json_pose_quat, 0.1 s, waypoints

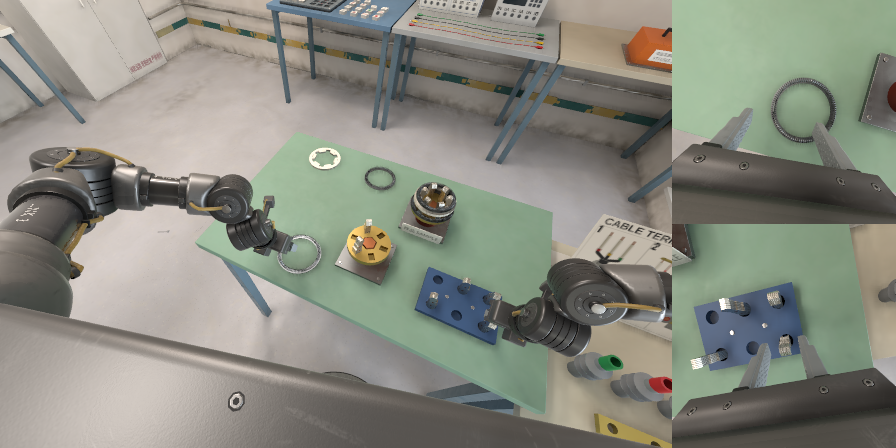R 376 -335 99, 34 -9 -94, -26 -97 0, 39. L 484 247 96, 42 -1 -91, -18 -98 -7, 84. Base. Camera 120 12 757, 56 11 -82, 19 -98 0
{"right": {"position": [0.376, -0.335, 0.099], "rotation": [0.023, 0.975, -0.129, 0.177], "gripper": 0.039}, "left": {"position": [0.484, 0.247, 0.096], "rotation": [0.016, -0.972, 0.098, -0.212], "gripper": 0.084}, "base": [0.000, 0.000, 0.000]}

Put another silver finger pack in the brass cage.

{"right": {"position": [0.376, -0.335, 0.089], "gripper": 0.032}, "left": {"position": [0.485, 0.249, 0.095], "rotation": [0.015, -0.972, 0.097, -0.212]}}
